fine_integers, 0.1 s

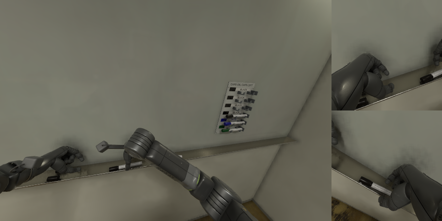R 623 -1 838, 7 15 -99, 100 2 8, 22, tips 15 21 124, 15 73 126, 6 44 74, -9 41 66, -21 39 60. L 637 179 856, 26 -53 -81, -95 1 -31, 12, tips 15 -27 124, 15 -66 125, 7 -44 74, -10 -40 66, -21 -39 59. Base. Head -17 6. Camera 225 -26 1232, 89 -29 -35, -28 -96 8
62306,-51,83813,-21450,-22095,-2438,2247,1475,2094,12425,1456,7307,12579,641,4374,7424,-947,4069,6583,-2112,3883,5970,63718,17883,85562,19061,-21033,8846,1237,1520,-2748,12386,1543,-6602,12491,651,-4369,7436,-1001,-4033,6609,-2087,-3888,5936,0,0,0,-2996,1009

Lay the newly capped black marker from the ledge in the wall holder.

63373,-146,83784,-21105,-22300,-2335,1144,1475,2894,12425,1456,6607,12479,639,4382,7398,-998,4088,6550,-2092,3885,5983,63704,17884,85569,19057,-21030,8851,1259,1530,-2725,12390,1532,-6628,12490,647,-4363,7441,-1012,-4056,6597,-2052,-3891,5934,-6,19,0,-2992,1011
